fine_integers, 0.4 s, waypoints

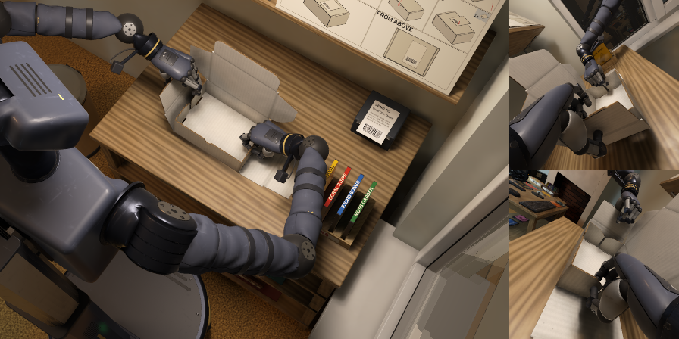R 488 -158 816, -7 36 -93, 9 93 35, 0, tips 18 37 105, 19 51 107, 7 45 63, -10 43 55, -22 41 51. L 499 48 911, 2 -29 -96, -8 95 -29, 31, tips 16 -15 107, 16 -78 108, 7 -44 74, -10 -41 66, -22 -40 60. Base. Camera -125 -498 2228, 37 19 -91, 52 -85 3
48827,-15821,81634,-1226,-30034,-5495,0,1771,3674,10544,1936,5100,10726,653,4478,6270,-988,4320,5524,-2183,4146,5054,49889,4817,91110,-1344,30936,-4617,3081,1560,-1489,10738,1589,-7782,10769,664,-4359,7426,-1002,-4061,6559,-2154,-3971,5950,0,0,0

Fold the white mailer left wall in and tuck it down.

48606,-15853,81106,-1149,-29948,-5525,99,1876,4911,9869,2219,3785,9793,653,4483,6266,-998,4338,5528,-2142,4148,5059,50006,3480,91510,-1292,30798,-5246,2901,1590,-1672,10653,1605,-7786,10766,666,-4363,7338,-1005,-4062,6533,-2059,-3861,5938,-3,0,-4
